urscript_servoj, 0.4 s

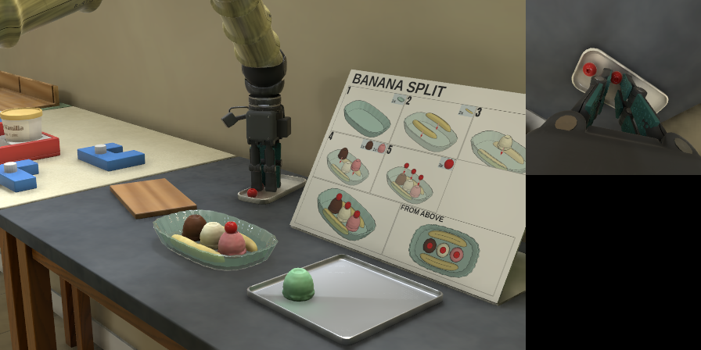R joints 112 -11 35 63 -35 -56 95, 864 170 30, 0 0 -100, 77 64 0, 18. Torso joints 658. Base. Camera 61 -1048 467, 52 80 -28, 84 -55 -1
servoj([1.9462, -0.1852, 0.6059, 1.1071, -0.6123, -0.9819, 1.6624])
rq_move(214)
set_torso([0.658])
set_base([0.000, 0.000, 0.0000])

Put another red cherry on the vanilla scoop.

servoj([2.0394, -0.1363, 0.6487, 1.1950, -0.6234, -1.0092, 1.6365])
rq_move(222)
set_base([0.000, 0.000, 0.0001])
